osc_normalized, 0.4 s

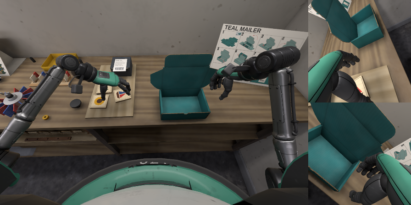R 394 -268 1047, -14 -2 -99, 97 18 -14, 46, tips 15 16 124, 21 77 125, 4 78 125, -13 78 121, -28 80 109. L 429 166 989, 0 0 -100, -29 96 0, 96, tips 15 10 123, 21 -104 125, 4 -105 125, -13 -106 122, -28 -104 103. Base. Head -1 55. Camera 78 -2 1437, 57 -1 -82, -2 -100 0

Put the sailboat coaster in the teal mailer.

[0.000, 0.000, 0.000, 0.000, 0.000, 0.000, 0.03, 0.000, 0.000, 0.000, 0.000, 0.000, 0.000, 0.000, 0.000, 0.000, 0.000, 0.000, 0.000, 0.000, 0.000, 0.000, 0.433, 0.023, -0.262, 0.000, 0.000, 0.000, -1.00, 0.000, 0.000, 0.000, 0.000, 0.000, 0.000, 0.000, 0.000, 0.000, 0.000, 0.000, 0.000, 0.000, 0.000, 0.000, 0.000, 0.000, 0.000, 0.000, 0.000]
